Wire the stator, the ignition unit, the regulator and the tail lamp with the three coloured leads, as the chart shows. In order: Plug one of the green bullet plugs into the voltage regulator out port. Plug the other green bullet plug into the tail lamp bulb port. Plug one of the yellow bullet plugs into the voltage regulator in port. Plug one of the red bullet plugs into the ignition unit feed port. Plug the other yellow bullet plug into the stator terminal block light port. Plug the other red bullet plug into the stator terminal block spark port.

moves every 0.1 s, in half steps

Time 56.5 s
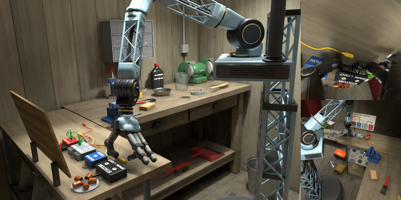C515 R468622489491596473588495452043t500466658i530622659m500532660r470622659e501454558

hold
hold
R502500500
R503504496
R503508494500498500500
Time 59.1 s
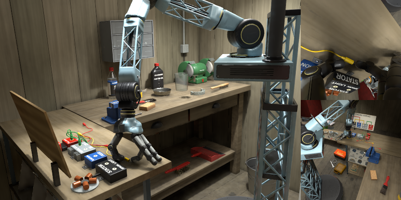C515 R473626493498596473597495475026t500473658i530621660m500522660r470621661e496461570

R508500524498444498500t500504500e476564618
R508502522500442500500t500500499m500497499e482568603
R506502522500442500500t500507496i500501499m500487494r500501499e488566585
R503500519500442498500t500512493i500497503m500479488r500497502e490562563
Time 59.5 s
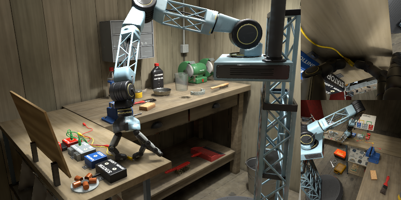C515 R475626498510596475598495519018t500476657i530621661m500517659r470620661e492475591

R499500516500444498500t500501501i500505496m500504502r500505496
R500502510500460500500i500505496m500512506
R501502504t500496503i500505495m500514506r500510491
R500500500500498500500t500498501m500505502r500505496
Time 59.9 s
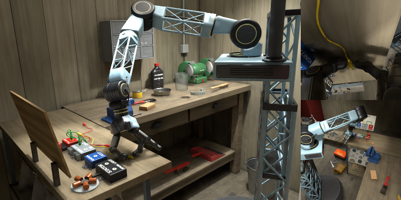C515 R475626501517596478589495546019t500478658i530623658m500520660r470622659e491482598

Ri500503498m500501500r500504497
Rr500502498
Ri500503497
Rm500499500
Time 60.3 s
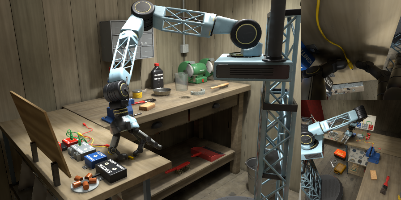C515 R475626501517596478589495546022t500477658i530625657m500522660r470623659e491483598

Rr500502498
Rr500502498
R500500498t500504500m500496500
R501502494t500505500m500495500
Rm500495500
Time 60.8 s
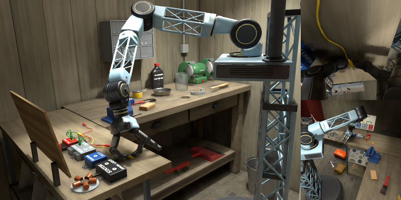C515 R475626500517596478589495546014t500480657i530625657m500517660r470622659e491483597

R500502498t500503501m500495500
Rt500503501m500495500
Rm500495500
Rt500503498i500498502m500493496r500502498
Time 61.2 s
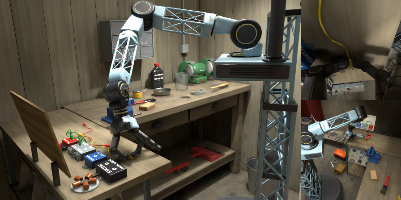C515 R474626500517596478589495546007t500483658i530625657m500513661r470622659e491483597

Rt500509494i500493506m500483489r500498501
Rt500515489i500493506m500475481r500495504
Rt500516490i500492506m500475482r500493506
Rt500516491i500492506m500475484r500494504
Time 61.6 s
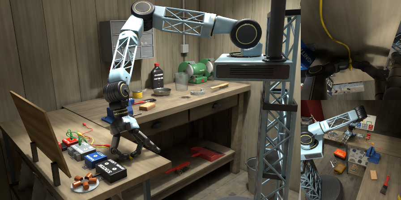C515 R474627500517596479589495546005t500484657i530616664m500512659r470613666e491483597

Rt500512493i500492506m500479487r500494504
Ri500492505m500480488r500494504
Rt500514492i500492505m500478485r500493504
Rt500515491i500492505m500475483
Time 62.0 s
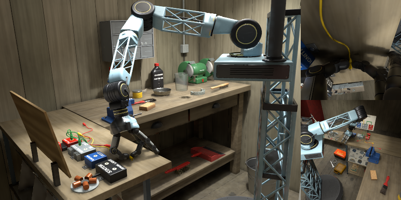C515 R475626500517596479589494546004t500484657i530611667m500512660r470605672e491483597

Rt500517489i500492505m500472480r500496502
Ri500492505r500496502
Ri500492505r500495502
hold
R500498498r500496502
R500492498i500492505r500496502
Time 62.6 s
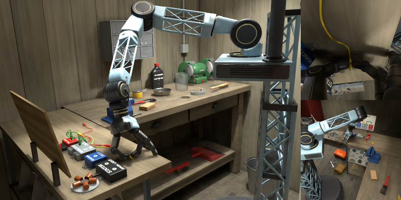C515 R475626500517596479589494546004t500484657i530610668m500511660r470598675e491483597

R496484501499500504500
R493474507503500507500i500492505
R489468516510502514500i500492505
R487464524516502523500i500494503m500473480
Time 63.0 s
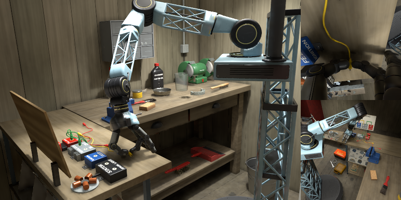C515 R473622502512598482589498545004t500484657i530602673m500511660r470595676e493475595

R484464532518502532500t500516489m500474481r500499500e529398434
R479468537522502537500t500518489i500498501m500472480e530408428
R476474540525502537500t500516490i500497501m500476483e533416413
R472476539527500540500t500517488m500473480e534428399
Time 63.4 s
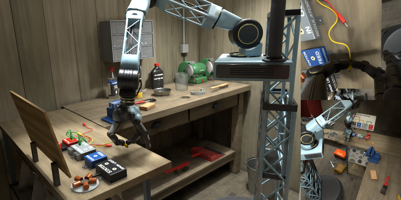C515 R468615510486599497588514545003t500484657i530598675m500511660r470594677e499454579

R470478539528498544500i500497501e531448402
R463478544532494547500i500498501e521474412
R453478546537490552500e509498418
R445476544540486555500
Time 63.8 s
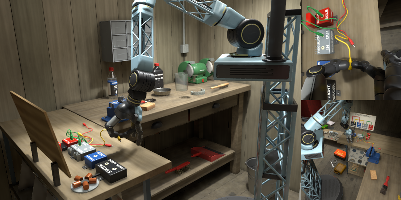C515 R459610520454587516578531554003t500484657i530595676m500511660r470594676e504448562

R440476539540484557500
R438480529541480555500
R434484514543478551500
R434488492546474549500
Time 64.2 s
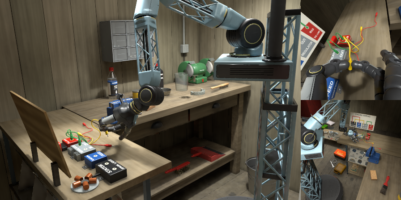C515 R445605527422556528554538575003t500484657i530595676m500511660r470594676e503457545

R435492467546472547500
R442498452543472541500
R452506442540474534500
R464512444533478529500
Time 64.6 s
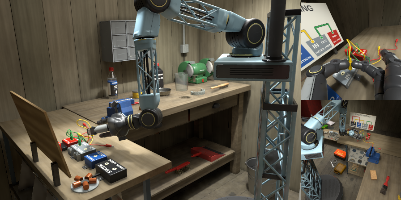C515 R431604517405523522527523593003t500484657i530595676m500511660r470594676e503474526

R473512452525484521500e511568441
R482512468516488513500e510548459
R491510484509494508500
R497508495
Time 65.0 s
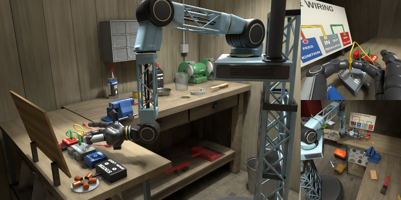C515 R427606510402510515516513598003t500484657i530595677m500511660r470594676e505485517

Rt500514491i500498501m500477484r500499501
Rt500511493i500495502m500482488r500495502
Rt500508495m500487492
Rt500509496i500498500m500485492r500498500
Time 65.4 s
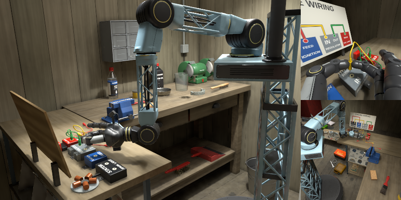C515 R427606509402510515516513598003t500484657i530591678m500511660r470590678e505486517

Ri500502499r500502499
hold
Ri500503499r500503499
hold
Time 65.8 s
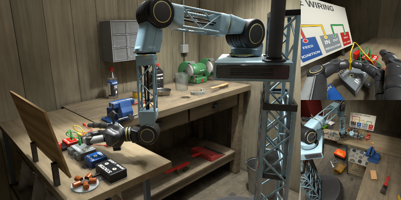C515 R427607509402510515516513598003t500484658i530593677m500511661r470592677e505486517

hold
hold
hold
R502500500502498500500
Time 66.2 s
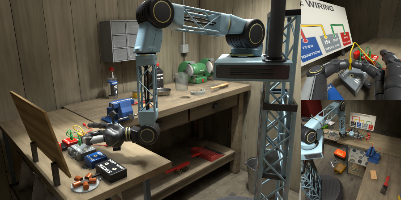C515 R427607509402510515516513598003t500484658i530593677m500511661r470593677e505486517

R504502501506494501500
R506504501510492502500
R508506501512490500500
R508508501510490500500
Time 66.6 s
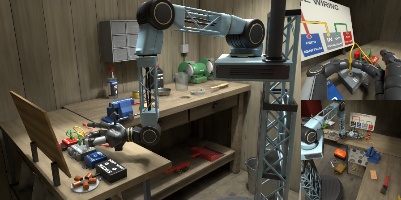C515 R428608509401508509510505599003t500484658i530593677m500511661r470593677e505487516

R504508503508494501500
R498508502504496501500
R494506499502498500500
R494506501
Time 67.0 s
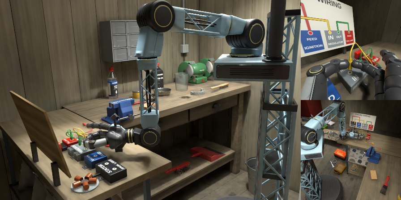C515 R427609510401507507507503600003t500484658i530593677m500511661r470593677e505489515

R496508501
R496508501
R498510502
R502510500
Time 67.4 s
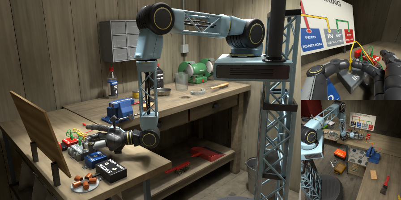C515 R427611510401507507507503600003t500484658i530593677m500511661r470593677e505491515

R502508500
R502508500t500511494i500501499m500482489r500502499
Rt500513492m500479486
Rt500515491m500476484
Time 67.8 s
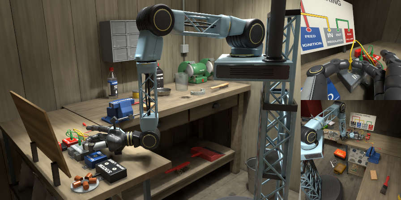C515 R427612510401507507507503600003t500484658i530594676m500511661r470594676e504492515

Rt500517489m500473481
Rt500518488m500471478
Rt500517489i500502499m500472480r500502500
R502502500t500510493i500511495m500483488r500511494
R500502500500500498500t500500498i500519490m500498496r500517491
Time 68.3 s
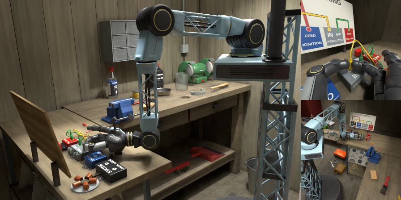C515 R427613510401507507507503600003t500484658i530601673m500511661r470601673e504492515

R500498500499500494500t500495500i500523486m500507499r500516490
R500496500498500489500t500495500i500518487m500508499r500516489
R498496500498500487500i500512490r500514489
R496500501501500486500m500503500
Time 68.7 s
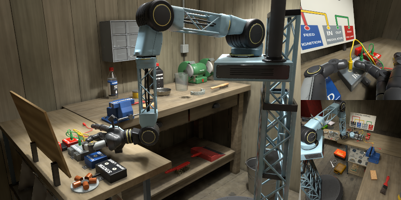C515 R427613510401515507507503600015t500480658i530623658m500519660r470621660e504488517

R496500499501500486500
R498500500498500489500m500499500
Rr500501499
hold
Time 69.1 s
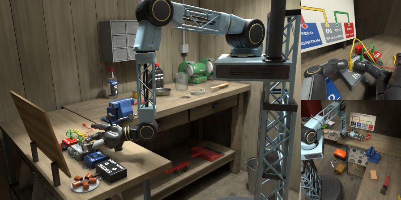C515 R426613509402521507508503600015t500479658i530624657m500518660r470624657e504484519

hold
R500500500t500501500
R500502502t500505500m500496500
hold
R500500500t500505500m500495500
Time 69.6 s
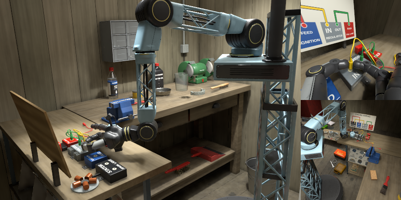C515 R426613510402521507508503600009t500483658i530624657m500515660r470624657e504484519

Rt500504500m500495500
R500500500t500502499i500499501m500495498r500499501
R500502500t500508494i500496504m500485490r500496504
R500504500t500515489i500493506m500476482r500493506
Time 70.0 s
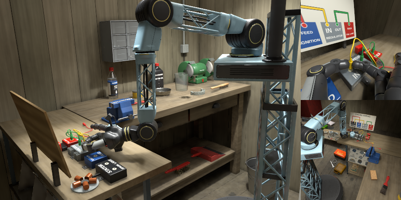C515 R426613509402521507508503600004t500485657i530622659m500513659r470622659e504484519

R500506500t500516488i500492506m500474481r500492506
R500508500t500517489i500492506m500472481r500492506
R502510500i500492506r500492506
R502512500i500492505r500492505
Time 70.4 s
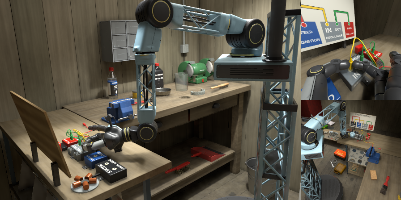C515 R426614509402521507508503600004t500486657i530612667m500513659r470612667e504485519

R502514500i500492505r500492505
R502516500i500492505r500492505
Ri500492505r500492505
Ri500492505r500492505
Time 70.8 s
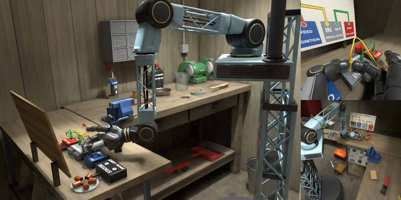C515 R426614509402520507508503600003t500486657i530602673m500512659r470602673e504486519

Ri500492504r500492504
hold
hold
R502514500
R502516500501500496500
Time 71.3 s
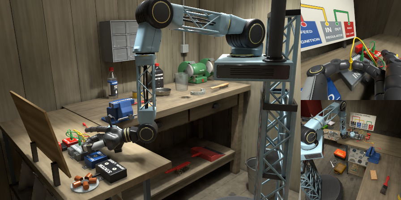C515 R426614509402520507508503600003t500486657i530596676m500512659r470596676e504486519

hold
R502512500
hold
hold
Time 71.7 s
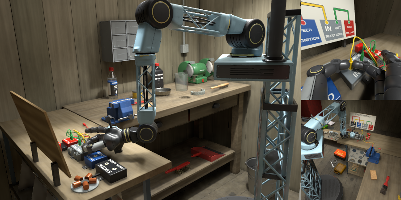C515 R426615509403521507508503600003t500486657i530596676m500513659r470596676e504486519

R502504500
R502498500e505492493
R502496500e506496491
Re500500500
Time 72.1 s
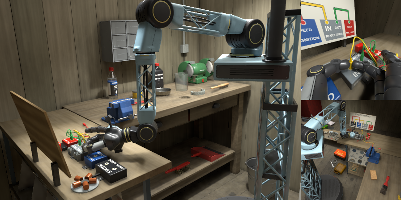C515 R426615509403522507508502600003t500486657i530596676m500512660r470596676e504485518

R502500500
R500504500
hold
hold
R502502500t500509495m500484491
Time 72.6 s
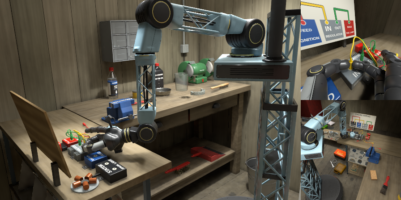C515 R426615509403522507508503600003t500486657i530596676m500512659r470596676e504485518

R502500500t500501500m500499500
Rt500499500m500501500
R504500501
R506498501t500499499
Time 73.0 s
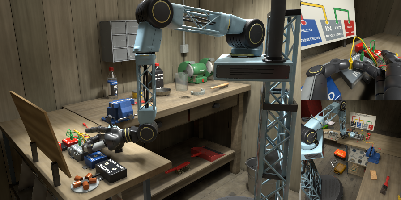C515 R426615509403522507508503600007t500484658i530596676m500514660r470596676e504485518

R510494500t500499499m500500499
R518490503500498498500t500495500i500502499m500504500r500502499
R522488510500498492500t500492500i500515492m500508500r500515492
R522488525497496481500t500493501i500517490r500519489
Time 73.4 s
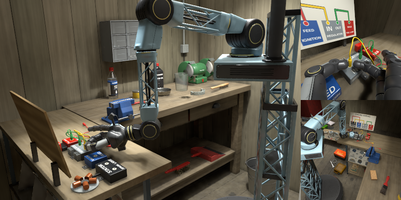C515 R430613510403525506507502600014t500480657i530600674m500517660r470600674e504481519

R519488538497492471500t500495501i500516490r500518488
R512490557498486459500i500515489r500514489e498404573
R505494570499484451500i500512491m500501500r500510492
R498496577501480449500r500507495
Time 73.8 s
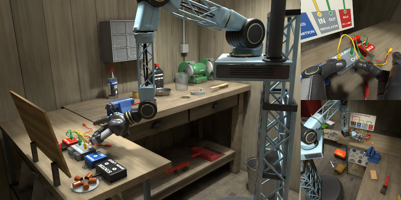C515 R433612521413550498499503600023t500476658i530621660m500522660r470621660e504463534

R492498576503478450500i500504497r500504497
R490500575505476450500
R488500575509472453500
R487500577511470455500
